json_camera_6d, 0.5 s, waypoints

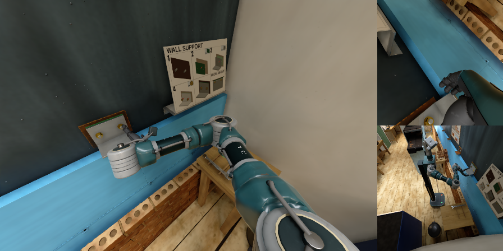R -233 31 545, -59 -52 61, 39 48 78, 83, tips 15 -2 124, 21 98 125, 4 95 125, -12 97 121, -28 85 109. Base. Head -32 40. Camera 1541, 0 -76 -65
{"arm": {"position": [-0.233, 0.031, 0.545], "rotation": [0.707, -0.702, 0.084, 0.388, 0.485, 0.784], "gripper": 0.083, "thumb": [0.015, -0.002, 0.124], "index": [0.021, 0.098, 0.125], "middle": [0.004, 0.095, 0.125], "ring": [-0.012, 0.097, 0.121], "little": [-0.028, 0.085, 0.109]}, "base": [0.000, 0.000, 0.000], "head": [-0.556, 0.698]}

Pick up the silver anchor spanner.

{"arm": {"position": [-0.109, 0.064, 0.581], "rotation": [0.979, -0.153, 0.138, -0.015, 0.616, 0.788], "gripper": 0.039, "thumb": [0.015, 0.020, 0.124], "index": [0.021, 0.072, 0.125], "middle": [0.004, 0.072, 0.125], "ring": [-0.012, 0.073, 0.121], "little": [-0.028, 0.073, 0.109]}, "base": [0.000, 0.000, 0.000], "head": [-0.555, 0.698]}
